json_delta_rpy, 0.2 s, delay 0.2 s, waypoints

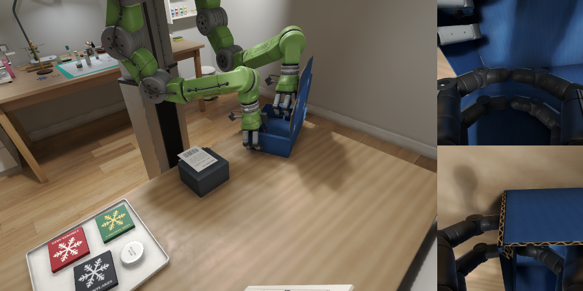R 439 -112 16, 21 0 -98, -1 100 0, 9, tips 18 -12 128, 18 14 129, -18 13 129, -18 -12 127. L 509 -12 104, 10 -24 -97, 26 94 -20, 0, tips 19 8 131, 18 -8 131, -18 -8 131, -18 8 131. Base. Camera 666 -798 554, -40 70 -59, 89 46 -6

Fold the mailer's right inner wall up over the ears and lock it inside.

{"right": {"position": {"x": 0.0, "y": 0.2, "z": -1.1}, "rotation": {"roll": -0.7, "pitch": 0.0, "yaw": -0.5}, "grip": 0.00, "thumb": {"thumb_x": 0.0, "thumb_y": 2.2, "thumb_z": -0.6}, "index": {"index_x": 0.0, "index_y": -3.9, "index_z": -2.2}, "middle": {"middle_x": 0.0, "middle_y": -5.6, "middle_z": -2.6}, "ring": {"ring_x": 0.0, "ring_y": 4.0, "ring_z": -1.2}}, "left": {"position": {"x": 5.8, "y": -86.2, "z": -10.6}, "rotation": {"roll": -1.2, "pitch": -0.7, "yaw": -0.7}, "thumb": {"thumb_x": 0.0, "thumb_y": -3.3, "thumb_z": -1.6}, "index": {"index_x": 0.0, "index_y": 5.9, "index_z": -1.9}, "middle": {"middle_x": 0.0, "middle_y": 5.5, "middle_z": -1.6}, "ring": {"ring_x": 0.0, "ring_y": -5.5, "ring_z": -2.0}}}
